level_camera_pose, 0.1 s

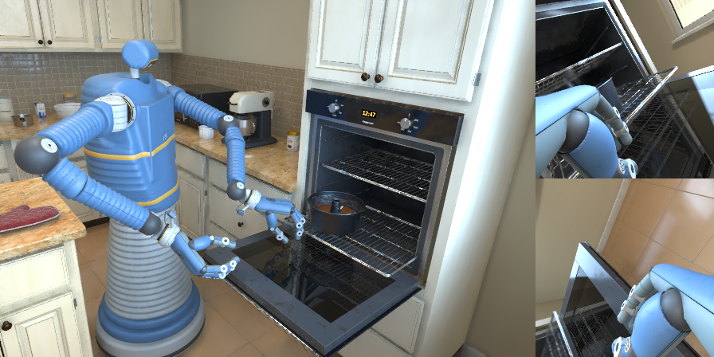R -104 756 1204, 88 10 46, 21 78 -58, 30, tips 27 47 198, 37 103 199, 8 103 199, -22 103 194. L 134 818 1456, 40 92 -2, -91 40 -7, 30, tips 27 -47 198, 37 -103 200, 7 -102 199, -22 -101 192. Camera 1625, 1 35 93, 100 -4 0
R474689551588510546521578442030t500500500i500500500m500500500r500500500 L534704614540592498409540493030t500500500i500500500m500500500r500500500

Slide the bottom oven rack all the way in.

R464701548591508541514587452031i499500500m500501500 L545705624540592498408540492031t500501501i501500500r499496502
